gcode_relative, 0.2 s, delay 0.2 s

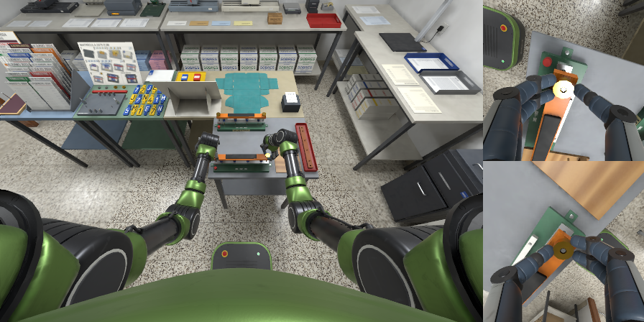R 627 -147 123, 1 0 -100, -72 -69 0, 22, tips 0 -21 146, 12 18 146, -12 18 146. L 625 157 123, 0 -1 -100, 98 20 0, 23, tips 0 22 146, 12 -18 147, -12 -19 146. Base. Camera 102 0 961, 50 0 -87, 1 -100 0

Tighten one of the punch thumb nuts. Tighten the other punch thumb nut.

T1 G91 G1 X0.2 Y-0.2 Z-0.2 A0.0 B0.1 C23.6 S34.7
T1 M100 (thumb) 0.0 -0.8 -0.9
T1 M100 (index) 0.0 1.1 0.1
T1 M100 (middle) 0.0 1.1 0.1
T2 G91 G1 X0.3 Y-0.8 Z0.3 A0.1 B0.2 C23.1 S35.4
T2 M100 (thumb) 0.0 1.1 -1.0
T2 M100 (middle) 0.0 -1.1 0.0
